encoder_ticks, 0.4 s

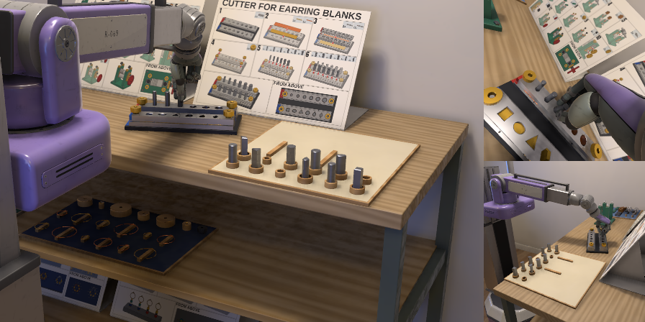R joints -4 82 119 21 -52 -39, 723 116 65, -1 -2 -100, 82 57 -3, 6, tips 15 37 122, 24 57 122, 6 59 123, -8 29 66, -17 31 58. Torso joints 702. Base. Camera -864 -854 626, 83 42 -37, 45 -89 1
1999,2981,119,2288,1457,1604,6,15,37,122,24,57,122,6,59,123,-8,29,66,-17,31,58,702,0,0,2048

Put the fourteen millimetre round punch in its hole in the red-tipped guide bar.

1999,2982,119,2288,1457,1605,7,15,36,122,24,59,122,6,60,123,-9,29,66,-17,31,57,702,0,0,2048
